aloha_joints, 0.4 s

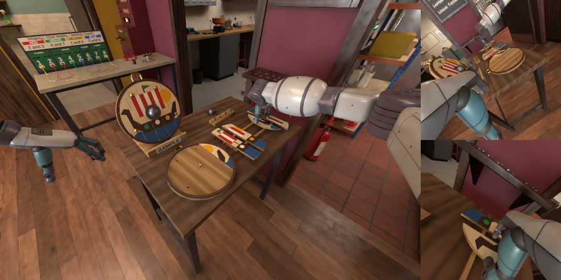R joints 108 59 -92 76 49 -78 95, 831 -608 854, 0 -1 -100, 36 -93 1, 32, tips 23 22 136, 24 94 138, 9 54 93. L joints -31 126 45 102 136 -40 -54, 707 238 971, 0 0 -100, -30 96 0, 119, tips 21 14 152, 30 -130 154, 6 -130 154. Torso joints 421. Base. Head -23 41. Camera 219 -33 1382, 70 -29 -65, -39 -92 0
[-0.541, 2.200, 0.779, 1.783, 2.368, -0.698, -0.943, 1.00, 0.021, 0.014, 0.152, 0.030, -0.130, 0.154, 0.006, -0.130, 0.154, 1.888, 1.030, -1.612, 1.334, 0.858, -1.368, 1.652, 0.27, 0.023, 0.022, 0.136, 0.024, 0.094, 0.138, 0.009, 0.054, 0.093, 0.421, 0.000, 0.000, 0.000, -0.398, 0.712]

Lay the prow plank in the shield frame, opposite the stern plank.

[-0.541, 2.200, 0.778, 1.784, 2.368, -0.698, -0.942, 1.00, 0.021, 0.014, 0.152, 0.030, -0.130, 0.154, 0.006, -0.130, 0.154, 1.869, 1.022, -1.612, 1.324, 0.848, -1.356, 1.663, 0.27, 0.023, 0.022, 0.136, 0.024, 0.094, 0.138, 0.009, 0.054, 0.093, 0.421, 0.000, 0.000, 0.000, -0.397, 0.711]
